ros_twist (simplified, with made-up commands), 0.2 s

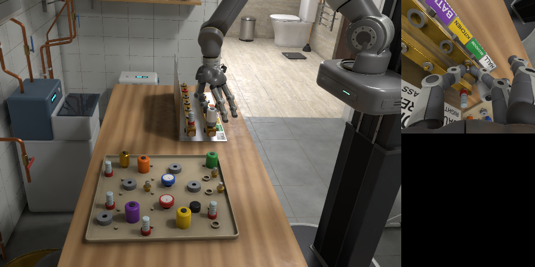R 455 -287 88, -3 5 -100, -57 82 6, 6, tips 0 -16 175, 30 96 176, 0 13 178, -30 96 176. Base. Camera 891 944 677, -28 -84 -47, -96 28 6

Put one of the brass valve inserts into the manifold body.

twist: {linear: {x: 0.000, y: -0.001, z: 0.002}, angular: {x: 0.00, y: 0.00, z: 0.00}}
gripper: {position: 0.000}
thumb: {thumb_x: 0.000, thumb_y: -0.040, thumb_z: 0.016}
index: {index_x: 0.000, index_y: 0.000, index_z: 0.000}
middle: {middle_x: 0.000, middle_y: 0.055, middle_z: 0.021}
ring: {ring_x: 0.000, ring_y: 0.000, ring_z: 0.000}
cmd_vel: {linear: {x: 0.000, y: 0.000}, angular: {z: 0.00}}
